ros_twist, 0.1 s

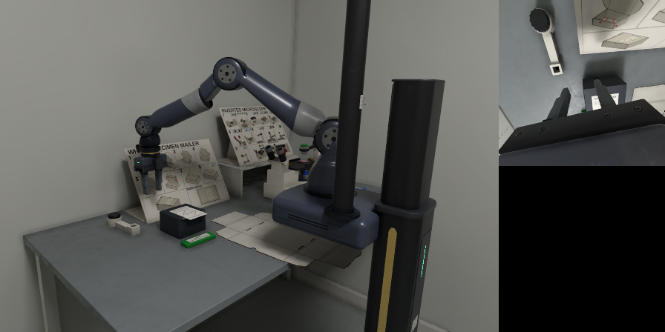R 594 292 908, -1 -1 -100, 19 -98 1, 48. Base. Camera -438 935 1265, 65 -73 -22, -74 -67 2

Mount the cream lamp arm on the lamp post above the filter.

twist: {linear: {x: 0.029, y: 0.192, z: -0.131}, angular: {x: 0.01, y: -0.02, z: -0.32}}
gripper: {position: 0.048}
cmd_vel: {linear: {x: 0.000, y: 0.000}, angular: {z: 0.00}}
